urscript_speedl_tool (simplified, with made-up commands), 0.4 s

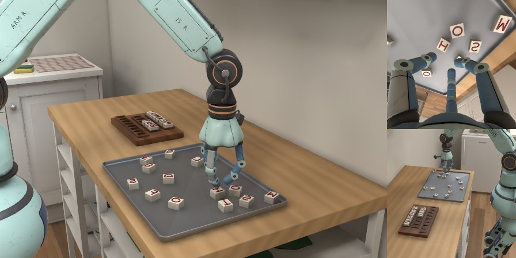R 56 427 878, -2 100 1, 50 2 -87, 31, tips 0 -41 147, 13 7 146, -13 8 147. Base. Camera 1377, 0 33 94, 100 1 0

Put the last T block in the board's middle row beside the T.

speedl(in_tool([-0.014, 0.101, 0.046, 0.00, 0.01, 0.26]), a=5)
rq_move(199)
set_thumb([0.000, 0.000, 0.000])
set_index([0.000, 0.000, 0.000])
set_middle([0.000, 0.000, 0.000])
set_base([0.000, 0.000, 0.000])
